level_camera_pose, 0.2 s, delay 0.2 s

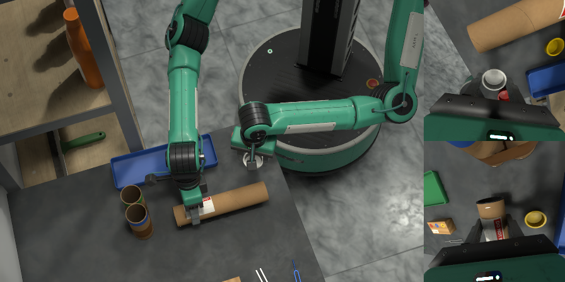R -156 1730 667, 3 96 -29, -27 29 92, 53. L 6 1713 806, -2 100 -2, -96 -2 27, 55. Camera 1789, -5 89 45, 100 6 0
R461932417503596471473529592053 L502928451498600498404498527055

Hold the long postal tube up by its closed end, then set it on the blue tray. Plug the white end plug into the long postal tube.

R467917418516595472471531591043 L513907456477596481406484530045
